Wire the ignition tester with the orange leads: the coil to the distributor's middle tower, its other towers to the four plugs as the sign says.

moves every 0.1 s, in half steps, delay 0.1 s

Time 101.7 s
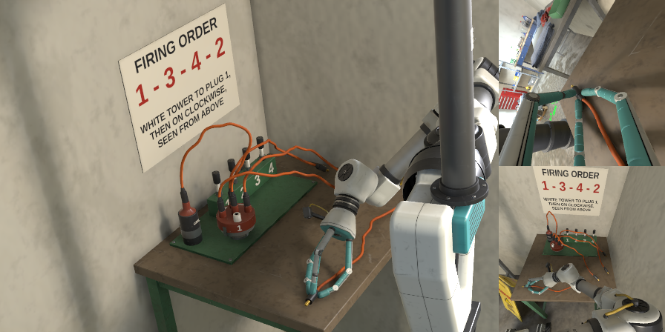C529 R503779601457557430529582549016t500480699i513498699m490498699e608687653

Rt500505499i491504499m506504499
Rt500509497i485501496m511501496
Rt500511497i483499496m514499496
Ri484499496m514499496
Ri485499496
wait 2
R500500496502500500500
R500494496506500500500
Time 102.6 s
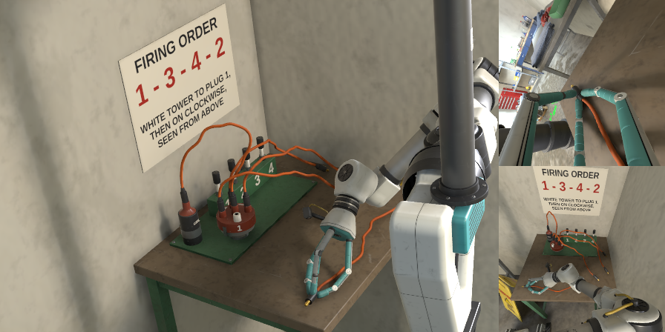C529 R503779600457557430529582549013t500481698i511498698m491498698e608687653

R500482498512500499500
R500470498520498501500i485498495m514497495
R500454500528496501500t500507498i486495495m514495494
R498446500536496502500
R496442504542494500500m515495494
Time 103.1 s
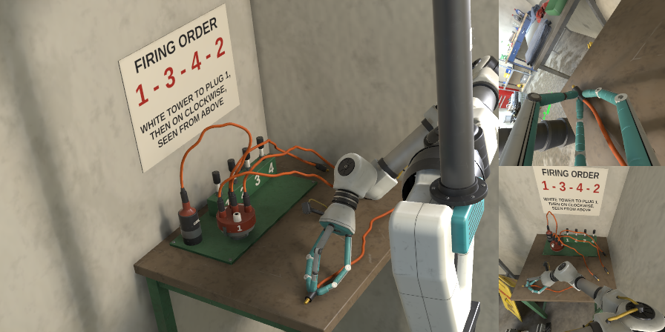C529 R503776601458563435528577557011t500485698i511501699m491500699e612685652

R494444508546494500500i485494494
R493444512548492500500
R491446513548492500500
R489446515548492498500i486494494
R485446519548490496500t500505498
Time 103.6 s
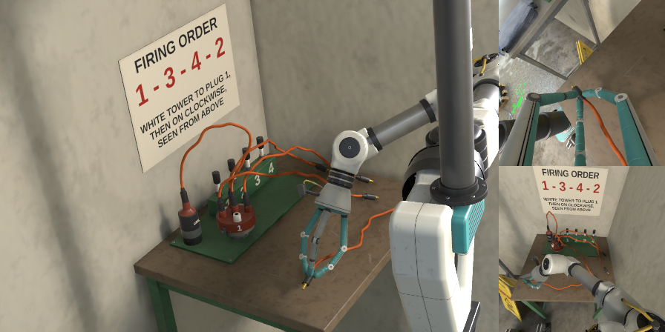C529 R502766604460581457525555580011t500485698i511501699m491500699e615683651

R477446525550490493500
R470448534550490491500i485493494
R460448542548490492500
R452446549548490490500
R447446553548488490500
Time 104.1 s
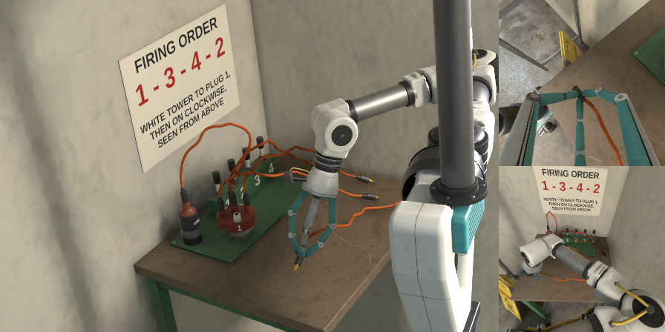C529 R498756612466593484520523595011t500484698i511501699m491500699e604681655

R443446557547488488500
R441446557545488486500
R443448557545488484500
R441450557545488484500
R441456561543488484500e402462497
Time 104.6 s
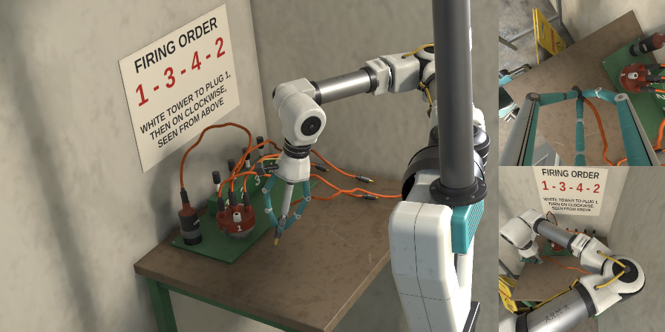C529 R487746627475596513512490599011t500484698i511501699m491500699e582676660

R439466563541490482500
R437474567539490482500
R435484567537492482500
R436492569535492482500
R438498569533492482500t500505500i486492494
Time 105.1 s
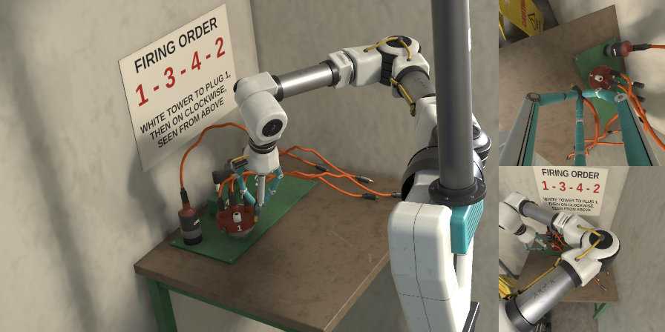C529 R476740641485592536502464593011t500484698i511501699m491500699e561669659

R439504565531492482500
R449510555525494487500
R460516542519494489500i486492494m516497494
R475520527514496493500
R485520517
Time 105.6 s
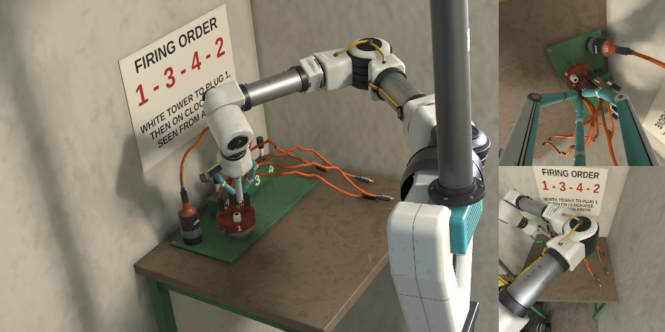C529 R463740657494583555491444583011t500484699i511500699m491499699e546667655

R494516506
R498510500
R500504498502500500500
hold
hold
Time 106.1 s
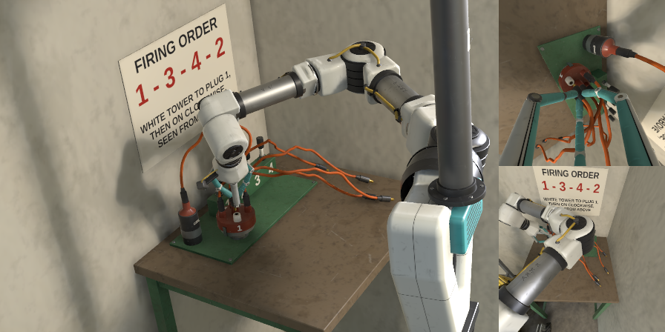C529 R461744660495581558489442581011t500484699i511500698m491499699e544669655

hold
hold
R500498496498500496500
R498500496498500492500
R496500496495500488500
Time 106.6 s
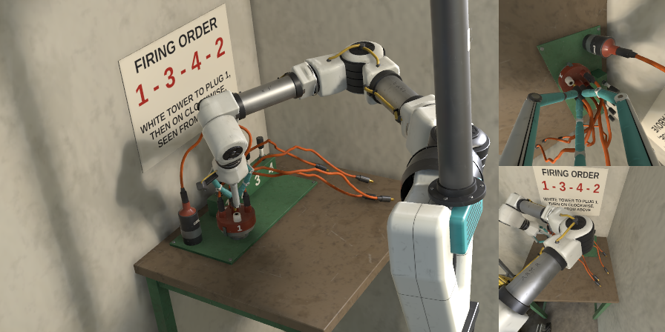C529 R461744660495581558489442581011t500484699i511500698m491499699e544669655

R496500496495500486500
hold
hold
hold
hold
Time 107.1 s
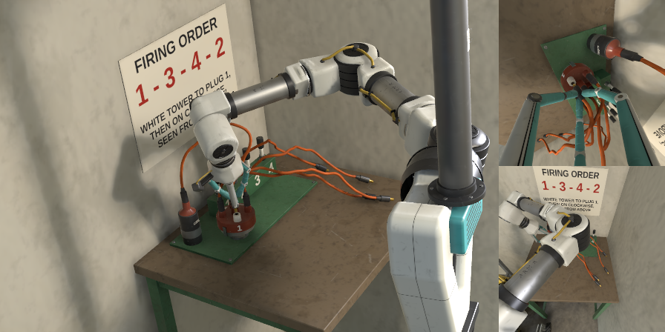C529 R460745660501583556485445582011t500484699i511500698m491499699e540669653

R502498498t500506498i487492495
hold
hold
R502502498
R502504498
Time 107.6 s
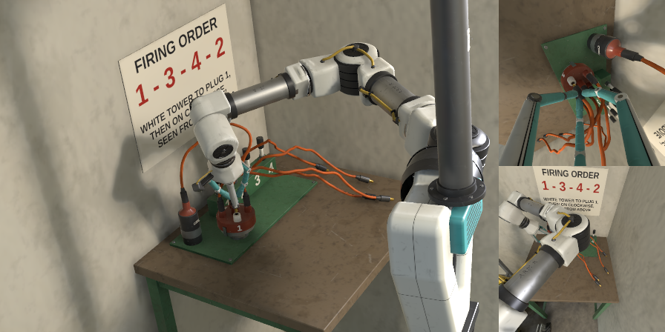C529 R460745660501583556485445582011t500484699i511500699m491499699e540669654

R502508498
R502508498
R502508498
R500508498
R500506498
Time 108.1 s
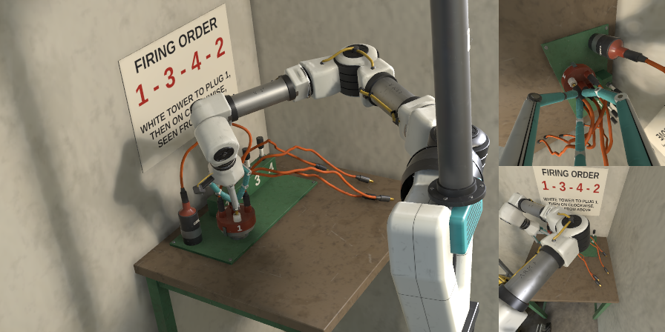C529 R461747660501583556485445582011t500484699i511500699m492499699e540670654

hold
R502504498
R502502498
hold
hold
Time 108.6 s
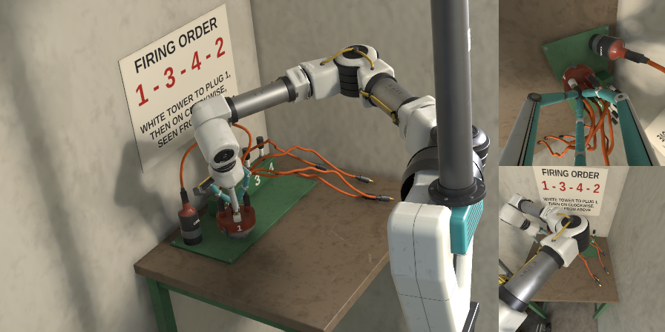C529 R460747660501583556485445582011t500484699i511500699m492500699e540670654

R502506498t500509497i480487491m521493490
R502510498t500510497i479487490m522492489
R502518498i480487491
R502524496
R502526496e498506500
R502530494
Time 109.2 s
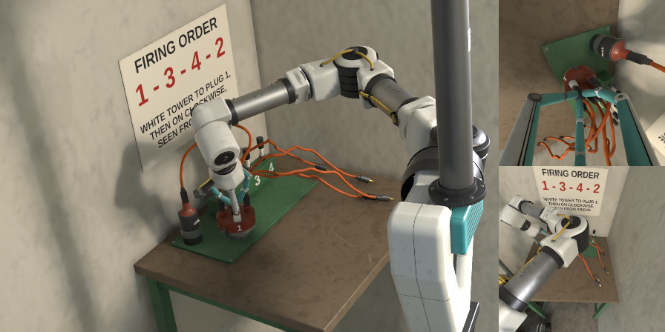C529 R460749660501583556485445582010t500485698i511501698m492499698e540671654

R502534496
R504534498t500509496i478492491m520492492
R502530498
Rt500503499i484492495m516493495
Rt500496502i492494498m510496498
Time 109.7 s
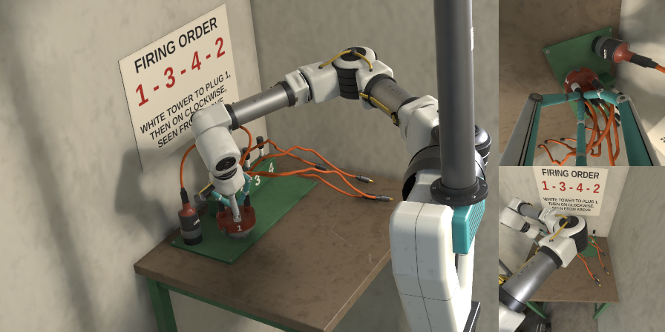C529 R460751659500582557486444582008t500490696i509506698m490504698e539671653

R504522502t500495502
Ri492493498
Rt500499500
hold
hold
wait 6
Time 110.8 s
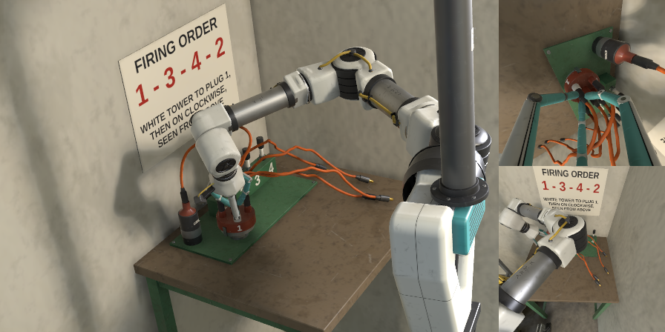C529 R460752658500582557485444581013t500486698i509508698m489507699e539671653

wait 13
R504514506
R504506508
R504500508
R504496508i492494498
Rt500498500i496498499m506499498
Rt500494501i504504500m496505500
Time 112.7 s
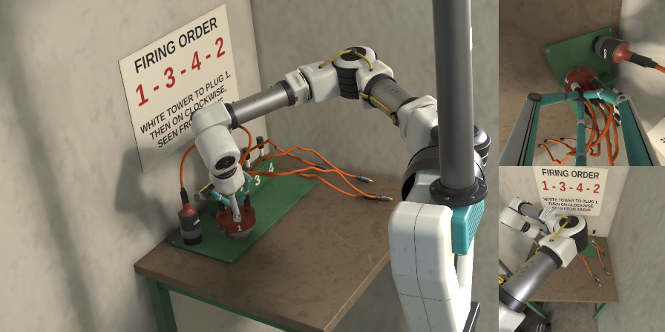C529 R460751659501583556485445582011t500486698i510504698m490503699e539671653

R502500502t500492502i509508501m490509501
Ri510508501m489510501
Rt500496501i508505501
Ri503502501m497502500
hold
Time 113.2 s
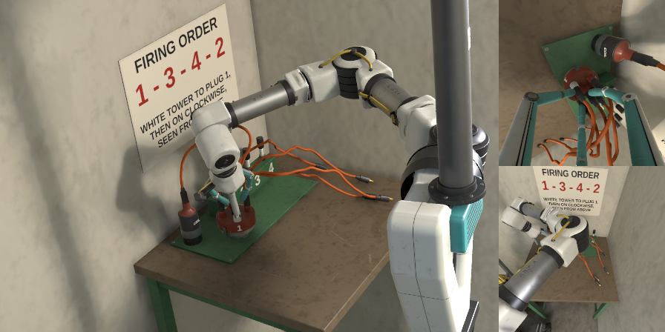C529 R460751660501583556485445582033t500477700i520512699m480512699e540671654

Rm501499500
hold
hold
R502494494
R501488490
R501476482500502500500
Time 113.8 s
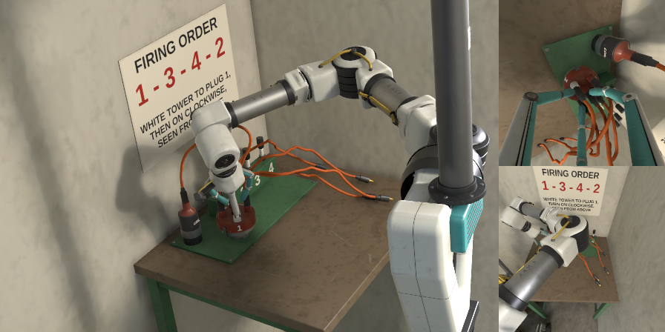C529 R460751660501583556485445582034t500477700i521512700m480511699e539671653

R503462472498504502500
R510446465498510504500
R520430461496518506500
R534420464496526508500
R546414468495534510500
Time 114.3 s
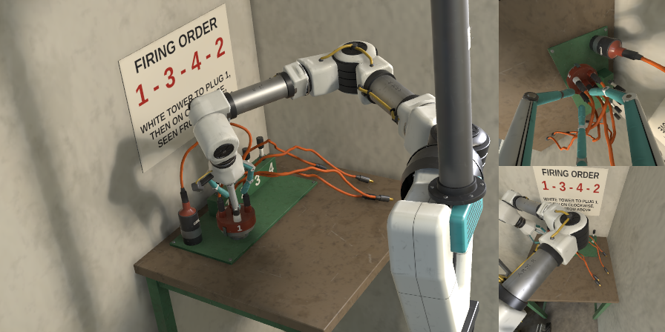C529 R462741654502584554492446584034t500477700i521512700m480511699e539667653

R561412477493540512500e538452504
R569414484493544514500e552428501
R574422492493546514500e560422499
R574432500495548514500t500499500m499501500e562434499
R571450510495548512500e562462505
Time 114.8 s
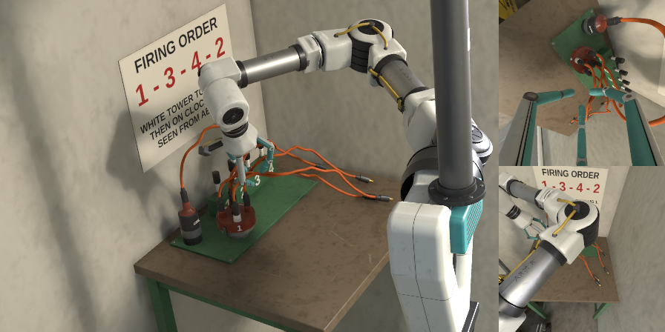C529 R476724650509587549522451584034t500477700i521512700m480511699e547656653

R567466521497548512500i501500500
R566484529497548512500
R564494535499550512500t500499500m499501500
R564500537499550512500
R562502539501548512500t500498500i501501500m499501500
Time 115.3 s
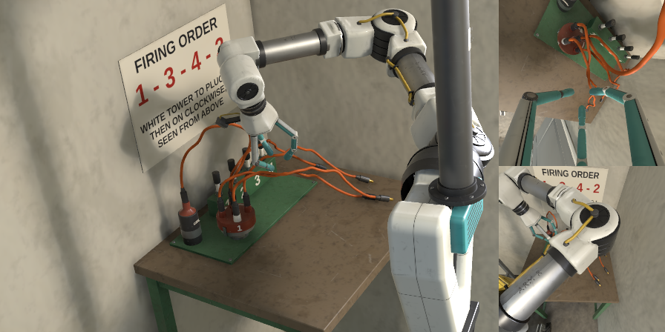C529 R489720654516589543551456574036t500475700i522512700m479512699e560652655

R562502539501548510500t500499500m499500500
R562502539503548510500t500499500i501501500m499500500
R562502539503548510500
R562504539503548510500t500499500i501501500m499501500
R562504541503548510500
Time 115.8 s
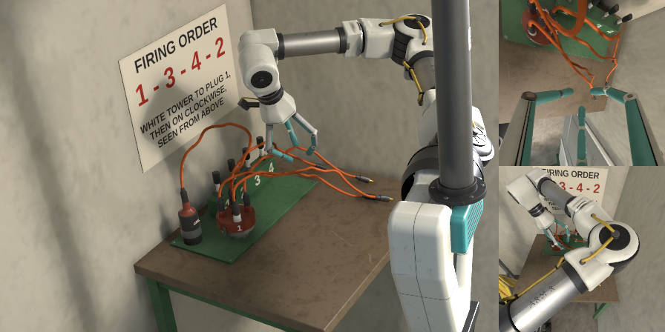C529 R503721663523591535579462548040t500474700i523513700m477513699e572658657

R562504541504550508500t500498500i502501500m498501500
R562504541504550508500t500499500e552518499
R562508539506550506500t500498500e550520499
R562514539506548506500t500499500
R560522539506548506500t500498500i501501500m499501500
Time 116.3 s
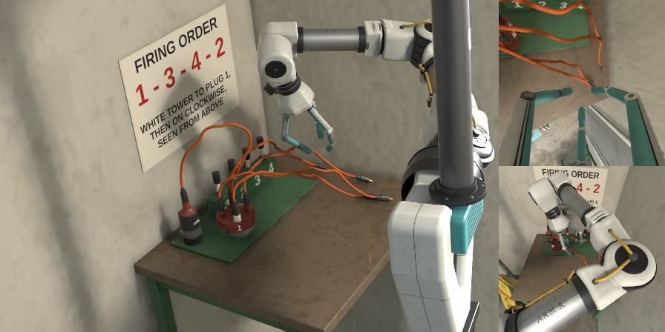C529 R515722671528591529592466519044t500472700i525514700m475514700e583662658

R558534537508548506500t500499500
R558542537508550506500t500499500i502501500m498501500
R558550537510548503500t500499500
R558554537510548503500t500498500m498501500
R558556537510548503500
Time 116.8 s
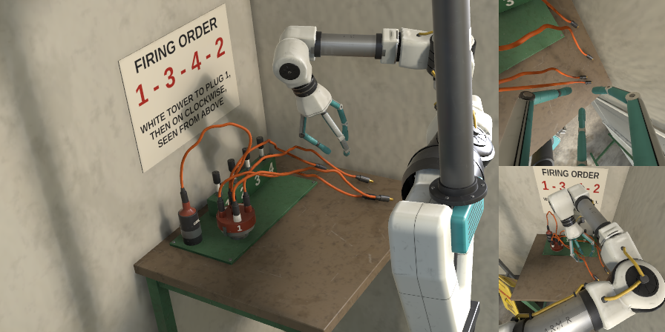C529 R529731680534591522593470480048t500469700i526515700m474515700e592669658

R556556535510548503500t500498500i502501500m498501500
R556556535510548501500
R554556535510546501500
R550562531510542501500
R545566528510538501500
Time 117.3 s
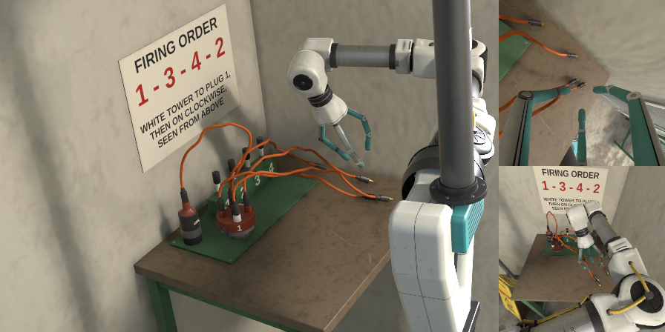C529 R540742687539591516583473451053t500467700i528516700m472516700e599675656

R537572520510532501500
R529574515508526502500
R520570509506518502500
R514560505504512500500
R508544502502508500500
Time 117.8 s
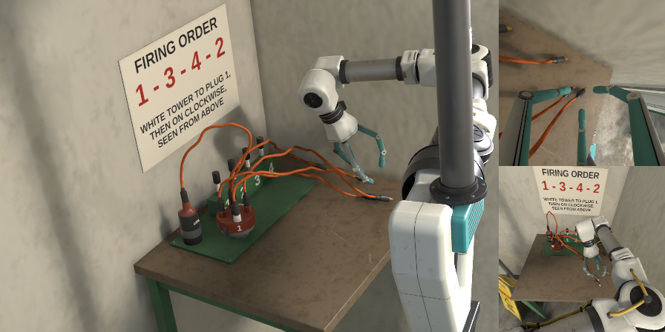C529 R548759692542590512569477431053t500467700i528516700m472516700e602678656

R504528498
R504514498
hold
hold
hold
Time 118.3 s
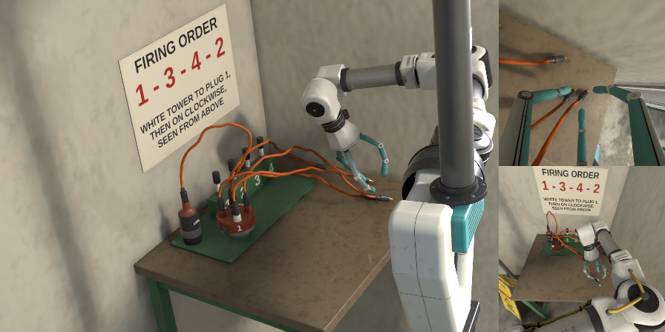C529 R549764692542590511567478429053t500467700i528516700m472516700e601679656

R506502494t500501500i499500500m501500500
R514506493t500504500i496498500m503498500
R527516489t500503499i496497499m504498499
R541526488502498500500t500508498i490494497m510494498
R547534486t500505500i496497500m503498500
R545538486i497498501m503498501
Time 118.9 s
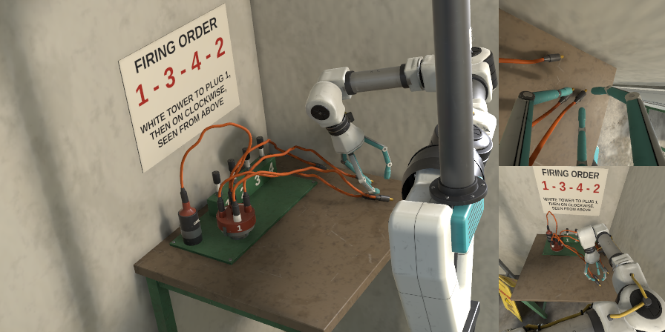C529 R553767691542590512567478429042t500472699i523513699m476514699e605680655

R531538486500498502500t500499501i500500501m500500501
R521538487t500505499i492496498m509495498
R513528481t500501500i500500499m501500500
R511516473t500501500i501501500
R508506468m496502501
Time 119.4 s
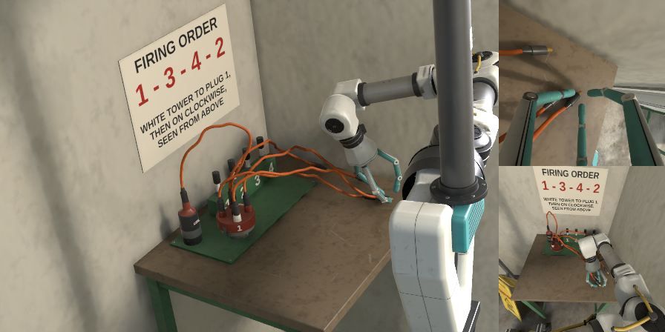C529 R559775689542590513568478430027t500478699i516509698m484510698e610682653

R506502466i502501501
R496500468
R487498475
R475496483
R471496487
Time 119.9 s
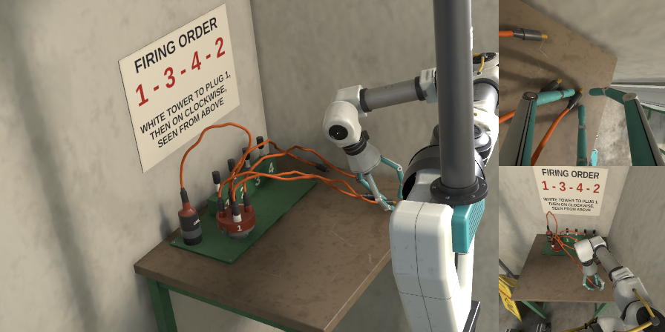C529 R559776683542590513568479430034t500476699i521512700m480512699e611683652

R474496491
R482498495
R490498497
hold
hold
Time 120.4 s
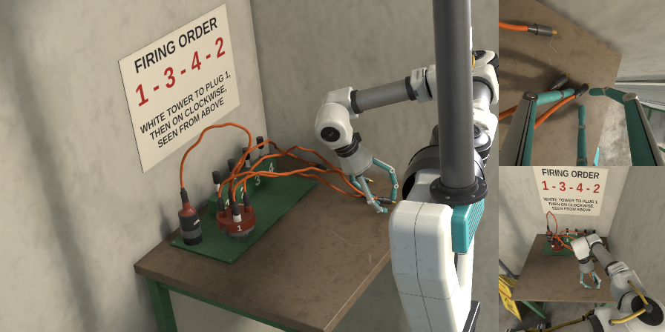C529 R554776682542590513568478430034t500476699i521512700m480512699e607682654

hold
hold
hold
R500496502500504500500t500501500i498499500m502499500
R498494506500510502500t500506499i492496498m507496498
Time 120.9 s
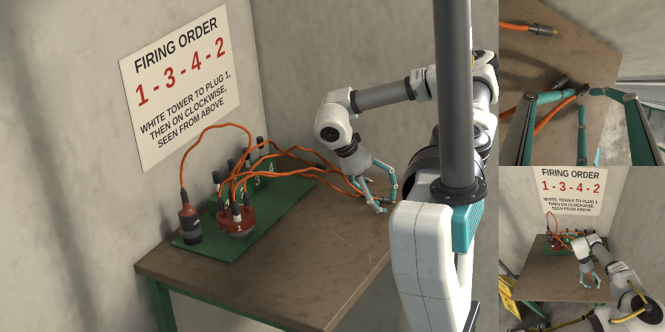C529 R554776682542590513568478430034t500476699i521512700m480512699e607682654

R497494510500512502500t500504500i497498500m503498500
R497494512500514502500t500504499i495497499m504497499
Rt500499501i502501501m498501501
hold
R500496498
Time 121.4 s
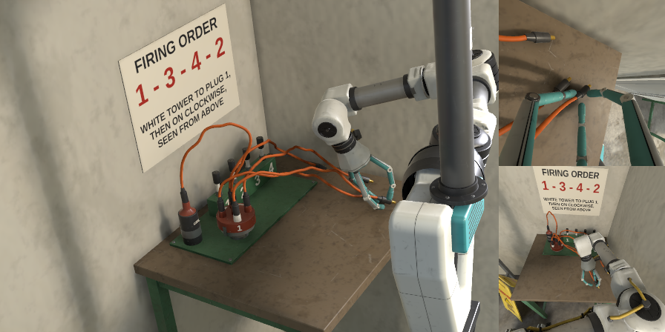C529 R554776684542590509563479425024t500481699i515509699m485509699e605681655

Rt500502500i498499500m502499500
Rt500506500i496497500m504498500
hold
Rt500501500i500499500m504498501
Rm504498500
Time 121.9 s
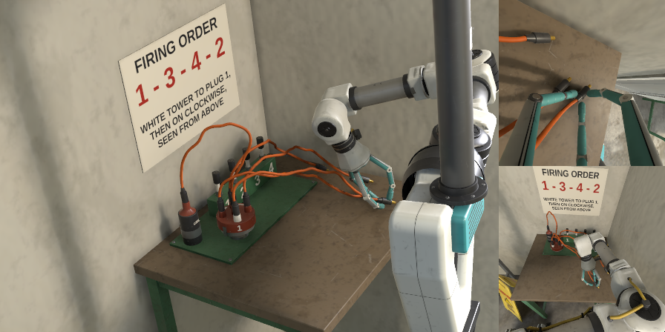C529 R553776684542591509562479425021t500483700i515510700m486508699e605681655

Ri500499499m504498500
Rm505497500
hold
Rm504498500
Rm505497500
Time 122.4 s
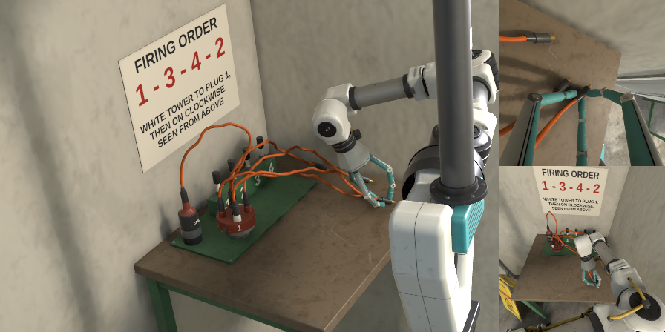C529 R553776684542591509562479425017t500482700i516509699m492504700e605681655

hold
Rt500505499i495497499m504498498
Rt500507498i492496498m505497497
Rt500508497i492495497m505497496
Rt500508497i490494496m507495496
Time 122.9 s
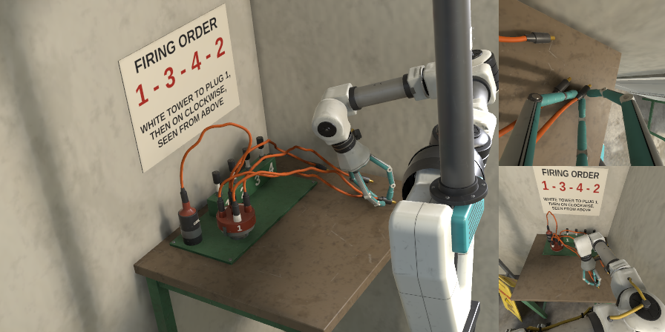C529 R554776684542590509562479425014t500484699i516509699m495503699e605681655

Ri489492496m509494496
Ri488492496
Rt500507498
Rt500508497i488491495
hold
hold
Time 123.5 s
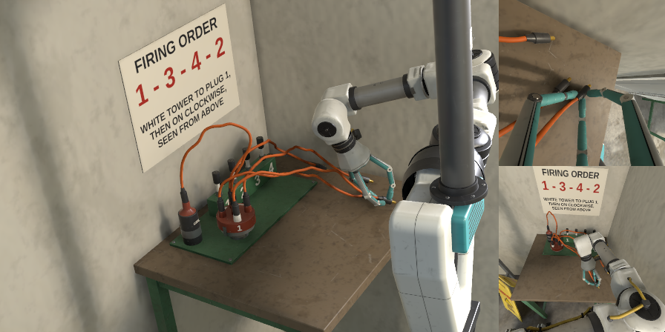C529 R554776684542590509562479425013t500485699i515509699m496503699e605681655

Rt500504499i494496498m504497498
Rt500500501i500500501m500500501
Rt500499500i501501500m499500500
Rt500498500i502501500m499501500
Rm498501499
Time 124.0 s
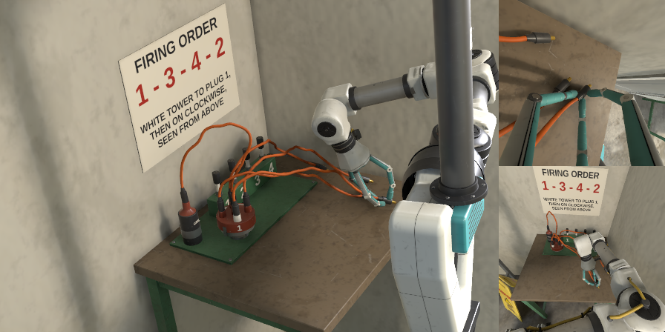C529 R553776684542590509562479425015t500483699i516510699m495504699e605681655

Rt500498500i503501500
Rt500498500i501500500m498501500
Rt500499500i499500500m494503500
R500496500i498499500m491505500
R500496506
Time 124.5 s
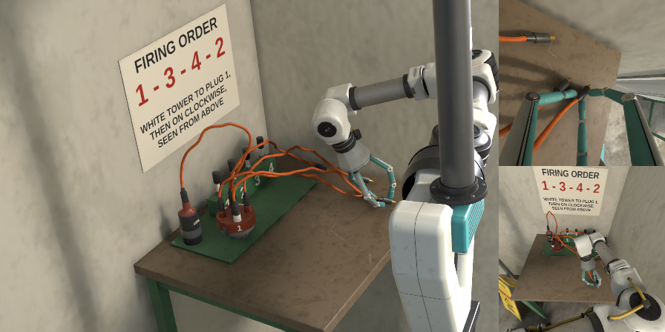C529 R554776684542591509562479425022t500481699i518511699m490506699e605681655

R498494508m495502501
Rt500500501
R500496500
hold
hold
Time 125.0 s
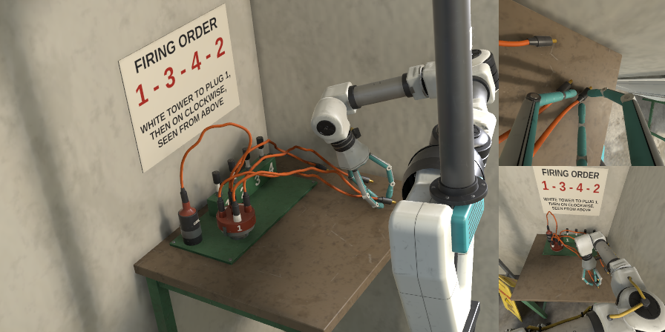C529 R553775685542591509562479425026t500481700i517510699m483509700e605681655

Rt500504500i498499501m503499500
Rt500506500i497497501m505497500
Rt500506500i496497500
Rt500506500i495497500m505497500
Rt500501500i499499500m505497500
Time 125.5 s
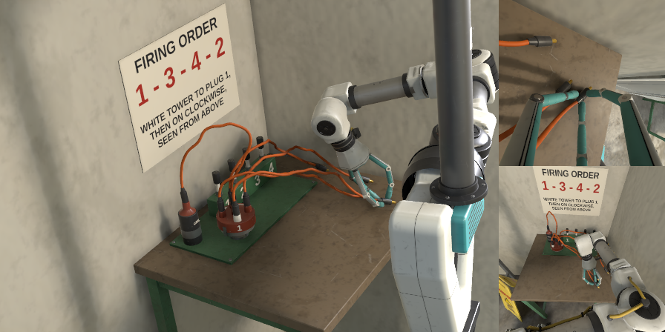C529 R553775685542591509562479425017t500486700i514509700m488507700e605681655

Rt500503499i497498499m502499499
Rt500507497i491494496m508496496
Rt500510497i489493496m508495496
Ri490493496m509495497
Rt500508497
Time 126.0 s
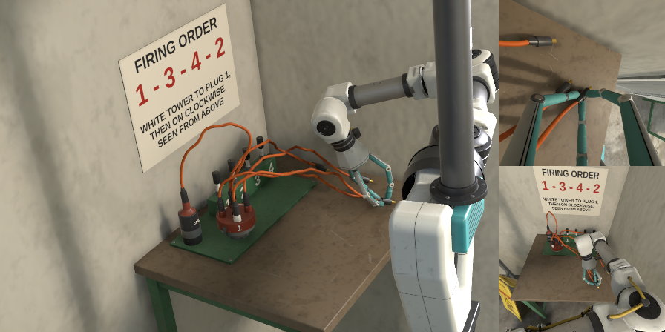C529 R553775685542590509562479425014t500488700i514508700m489506699e605681655

Ri490493496
hold
Rt500507498
hold
hold
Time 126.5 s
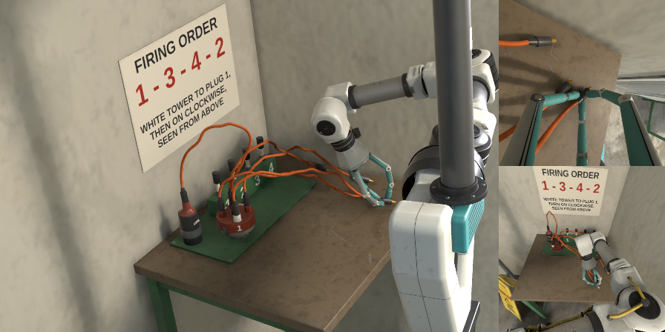C529 R553775685542590509562479425014t500488699i513508700m489506699e605681655

R502494498500500502500
R502488498498500504500
R498472498498500508500
R494454496497500512500i491494497
R486430497497500518500
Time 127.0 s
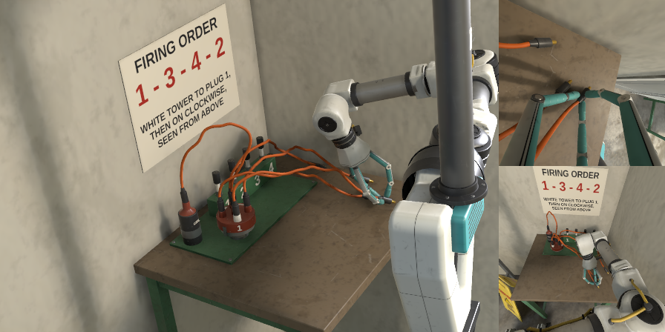C529 R553773685539592508563480425013t500488699i512507699m490507699e606681654

R480408495495500524500i492495497m508494496
R468390494494500530500
R460376494492500534500
R452372494490500539500e523506487
R446372497490500539500e512504491
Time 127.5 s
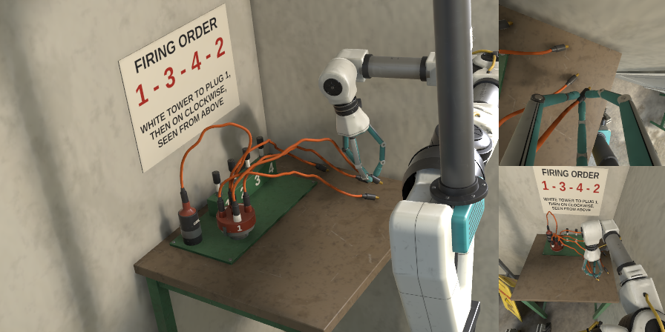C529 R546753685520598504566490425012t500488699i512507699m490506699e614682651

R436378501490502539500e498498500
R426384506492500536500e482488507
R414396510492500536500
R405404515492500536500
R399412519492500534500
